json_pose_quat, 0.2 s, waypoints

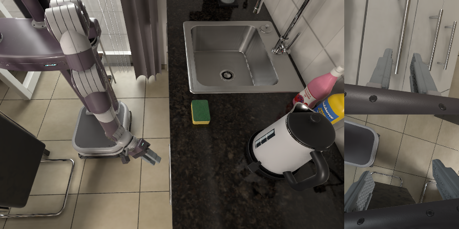R 383 -69 1102, 4 39 -92, 89 41 21, 94. L 446 462 711, 39 72 -57, 0 -62 -79, 31. Camera 700 516 1552, -51 3 -86, 3 100 2
{"right": {"position": [0.383, -0.069, 1.102], "rotation": [0.090, -0.513, -0.834, -0.181], "gripper": 0.094}, "left": {"position": [0.446, 0.462, 0.711], "rotation": [0.430, -0.880, 0.089, -0.180], "gripper": 0.031}}

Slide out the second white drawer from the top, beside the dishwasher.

{"right": {"position": [0.384, -0.069, 1.101], "rotation": [0.091, -0.507, -0.838, -0.180]}, "left": {"position": [0.490, 0.507, 0.678], "rotation": [0.429, -0.881, 0.088, -0.180]}}
